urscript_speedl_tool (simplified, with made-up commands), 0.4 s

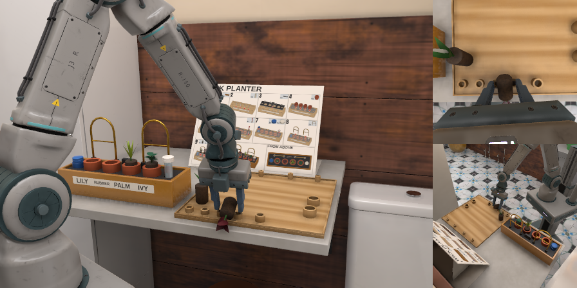R 21 387 903, 9 94 32, 96 0 -28, 47. Camera 427, -1 25 97, 100 2 0

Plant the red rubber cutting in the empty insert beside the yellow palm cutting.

speedl(in_tool([0.000, 0.000, 0.000, 0.00, -0.01, 0.00]), a=5)
rq_move(255)
